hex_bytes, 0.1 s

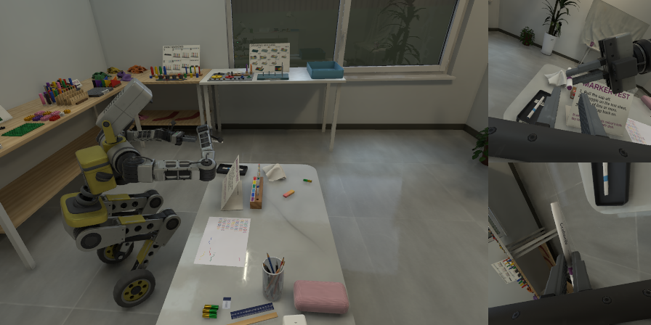R -228 679 1499, 0 62 78, -15 77 -62, 10. L -320 673 1512, 99 12 -9, -7 -15 -99, 28. Base. Camera 919, -2 49 87, 100 4 0

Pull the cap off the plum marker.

7FF80080080180C808FFF800800800800800800BDD800800780
